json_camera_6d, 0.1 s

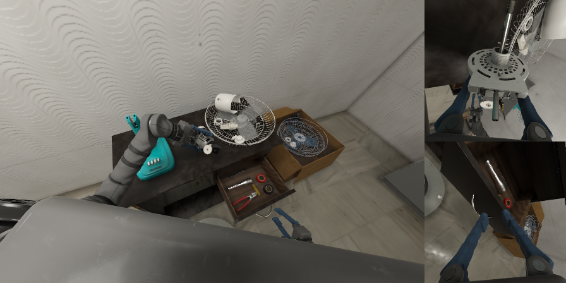R 322 365 696, -19 -20 96, 13 -98 -17, 35. L -40 -1 682, 65 22 73, 55 -80 -24, 75. Camera 941, 0 -58 -81
{"right": {"position": [0.322, 0.365, 0.696], "rotation": [-0.972, -0.096, -0.212, 0.134, -0.976, -0.172], "gripper": 0.035}, "left": {"position": [-0.040, -0.001, 0.682], "rotation": [-0.530, -0.553, 0.643, 0.546, -0.803, -0.240], "gripper": 0.075}}

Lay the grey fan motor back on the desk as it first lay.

{"right": {"position": [0.321, 0.412, 0.739], "rotation": [-0.944, 0.226, -0.239, -0.140, -0.933, -0.332], "gripper": 0.035}, "left": {"position": [-0.054, 0.003, 0.680], "rotation": [-0.725, -0.284, 0.628, 0.426, -0.901, 0.083], "gripper": 0.065}}
